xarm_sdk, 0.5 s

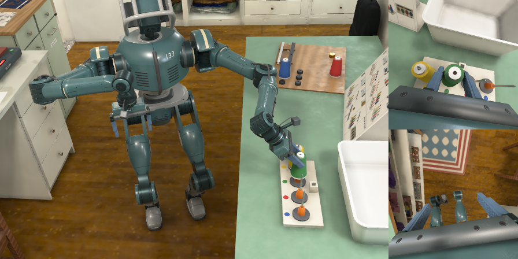R 392 -140 209, 0 0 -100, 0 -100 0, 110. L 637 400 131, 22 61 -76, 94 -34 -1, 45. Base. Camera 1617 -135 1168, -76 14 -63, 23 97 -7
right.set_servo_cartesian([392.3, -139.6, 209.4, -180.0, 0.0, 0.0])
right.set_gripper_position(850)
left.set_servo_cartesian([637.5, 400.2, 131.4, -179.3, -40.6, 69.5])
left.set_gripper_position(345)
base.move(0.0, 0.0, 0.0)

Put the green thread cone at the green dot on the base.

right.set_servo_cartesian([392.1, -139.8, 209.4, -180.0, 0.0, 0.0])
left.set_servo_cartesian([636.9, 399.5, 95.8, -179.3, -40.5, 69.5])
left.set_gripper_position(305)
base.move(-0.1, 0.0, 0.0)
